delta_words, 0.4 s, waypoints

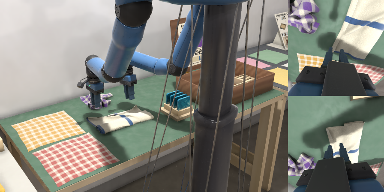R -83 790 1689, 10 99 -14, 59 -17 -79, 24. L -253 792 1612, -1 100 0, 61 1 -80, 24. Base. Camera 1678, 0 42 91, 100 1 0

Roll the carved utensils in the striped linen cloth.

R right 10 up 9 away 2 tipaway 1 ccw 9 tipleft 8 open 13 L right 2 up 3 near 12 tipaway 1 ccw 13 open 13 B500500500
